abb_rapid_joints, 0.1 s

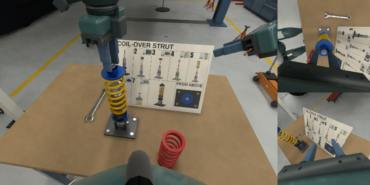R joints 47 62 -17 119 -95 77 4, 480 -247 331, 60 49 -63, 64 -77 0, 50. L joints 140 19 -123 97 -44 77 127, 421 73 322, -1 0 -100, 93 -36 -1, 29. Torso joints 311. Base. Head 0 45. Camera 111 0 521, 71 0 -71, 0 -100 0
T_ROB_R: MoveAbsJ [47.3,62.3,-16.8,119.2,-94.8,77.4,3.5], vmax, fine, tool0;
T_ROB_R: g_MoveTo 50.0;
T_ROB_L: MoveAbsJ [139.6,19.1,-123.5,96.7,-44.0,76.8,126.5], vmax, fine, tool0;
T_ROB_L: g_MoveTo 29.0;
Set_torso [310.7];
Set_base [0.0,0.0,0.0];
Set_head [0.1,45.0];

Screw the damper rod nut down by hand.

T_ROB_L: MoveAbsJ [139.7,19.1,-123.4,96.6,-43.9,77.0,126.5], vmax, fine, tool0;
T_ROB_L: g_MoveTo 0.0;
